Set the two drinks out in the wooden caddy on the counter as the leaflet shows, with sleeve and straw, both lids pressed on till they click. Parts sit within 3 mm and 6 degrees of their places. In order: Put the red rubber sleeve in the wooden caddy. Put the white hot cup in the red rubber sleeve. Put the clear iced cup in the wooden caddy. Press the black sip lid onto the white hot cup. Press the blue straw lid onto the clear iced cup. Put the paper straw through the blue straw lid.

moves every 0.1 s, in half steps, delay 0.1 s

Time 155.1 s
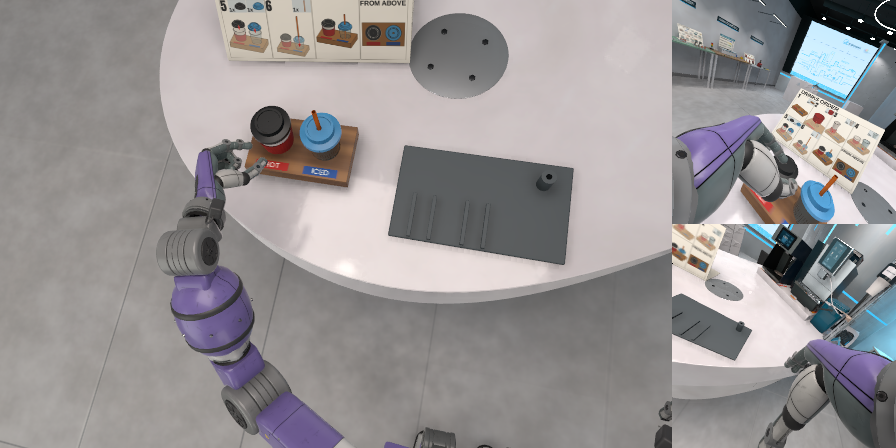C572 R593687252500600500540500592096t515488623i521606624m504606625r487607622e655652212 L441696341563555555565502424014t515473624i515432625m506457574r490460566e440720241

hold
hold
hold
hold
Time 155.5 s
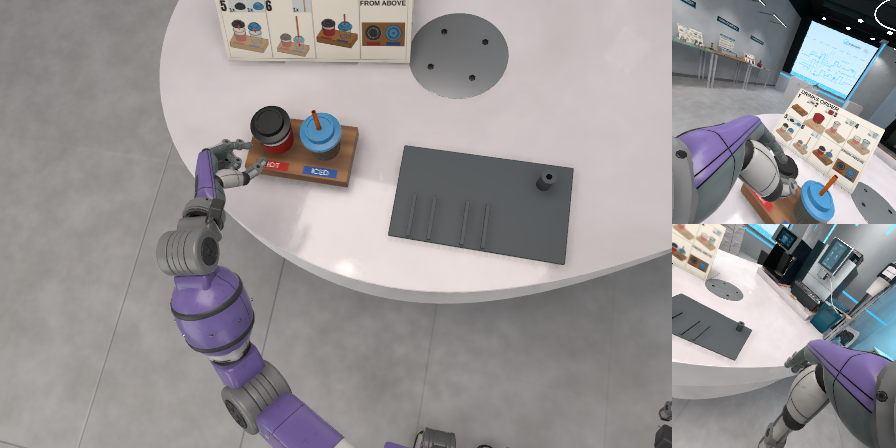C572 R593687252500600500540500592096t515488623i521606624m504606625r487607622e655652212 L441696341563555555565502424014t515473624i515432625m506457574r490460566e440720241

hold
hold
hold
hold
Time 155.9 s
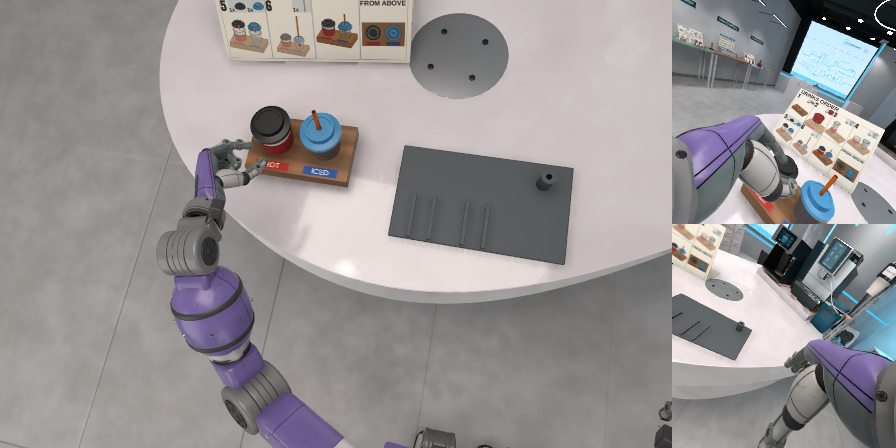C572 R593687252500600500540500592096t515488623i521606624m504606625r487607622e655652212 L441696341563555555565502424014t515473624i515432625m506457574r490460566e440720241

done
